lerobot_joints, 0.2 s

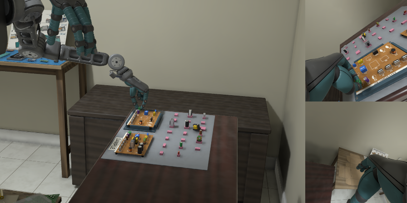R joints 97 24 -70 82 -118 93 -127, 632 -71 506, 0 0 -100, 100 0 0, 96, tips 15 -12 123, 21 106 124, 4 106 125, -13 107 122. L joints -50 26 54 94 66 -43 -21, 161 711 37, 2 0 -100, -86 -51 -2, 0, tips 15 -37 124, 16 -57 125, 7 -45 63, -10 -43 56. Torso joints 443. Base. Camera 1262 -611 682, -58 74 -34, 78 62 2
{"right_j1.pos": 97.5, "right_j2.pos": 23.7, "right_j3.pos": -70.1, "right_j4.pos": 82.5, "right_j5.pos": -117.5, "right_j6.pos": 92.9, "right_j7.pos": -126.7, "right_grip.pos": 100, "right_thumb_x.pos": 15.0, "right_thumb_y.pos": -12.0, "right_thumb_z.pos": 123.1, "right_index_x.pos": 21.1, "right_index_y.pos": 105.6, "right_index_z.pos": 124.2, "right_middle_x.pos": 4.0, "right_middle_y.pos": 106.3, "right_middle_z.pos": 125.3, "right_ring_x.pos": -12.5, "right_ring_y.pos": 106.7, "right_ring_z.pos": 121.6, "left_j1.pos": -50.0, "left_j2.pos": 25.6, "left_j3.pos": 53.8, "left_j4.pos": 94.1, "left_j5.pos": 65.8, "left_j6.pos": -43.1, "left_j7.pos": -20.7, "left_grip.pos": 0, "left_thumb_x.pos": 15.0, "left_thumb_y.pos": -36.7, "left_thumb_z.pos": 124.2, "left_index_x.pos": 15.9, "left_index_y.pos": -57.2, "left_index_z.pos": 125.1, "left_middle_x.pos": 6.8, "left_middle_y.pos": -45.5, "left_middle_z.pos": 62.9, "left_ring_x.pos": -9.9, "left_ring_y.pos": -42.8, "left_ring_z.pos": 55.7, "t1.pos": 443.2, "forward.pos": 0.0, "left.pos": 0.0, "turn_left.pos": 0.0}

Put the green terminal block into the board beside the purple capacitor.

{"right_j1.pos": 97.5, "right_j2.pos": 23.7, "right_j3.pos": -70.1, "right_j4.pos": 82.5, "right_j5.pos": -117.5, "right_j6.pos": 92.9, "right_j7.pos": -126.7, "right_grip.pos": 100, "right_thumb_x.pos": 14.9, "right_thumb_y.pos": -12.0, "right_thumb_z.pos": 123.1, "right_index_x.pos": 21.1, "right_index_y.pos": 105.6, "right_index_z.pos": 124.3, "right_middle_x.pos": 3.9, "right_middle_y.pos": 106.3, "right_middle_z.pos": 125.3, "right_ring_x.pos": -12.6, "right_ring_y.pos": 106.7, "right_ring_z.pos": 121.6, "left_j1.pos": -50.0, "left_j2.pos": 25.7, "left_j3.pos": 53.6, "left_j4.pos": 93.3, "left_j5.pos": 68.3, "left_j6.pos": -42.4, "left_j7.pos": -24.6, "left_grip.pos": 0, "left_thumb_x.pos": 15.9, "left_thumb_y.pos": -45.0, "left_thumb_z.pos": 121.4, "left_index_x.pos": 17.1, "left_index_y.pos": -48.9, "left_index_z.pos": 122.4, "left_middle_x.pos": 6.7, "left_middle_y.pos": -44.7, "left_middle_z.pos": 63.6, "left_ring_x.pos": -9.8, "left_ring_y.pos": -42.4, "left_ring_z.pos": 56.0, "t1.pos": 443.2, "forward.pos": 0.1, "left.pos": 0.0, "turn_left.pos": 0.0}
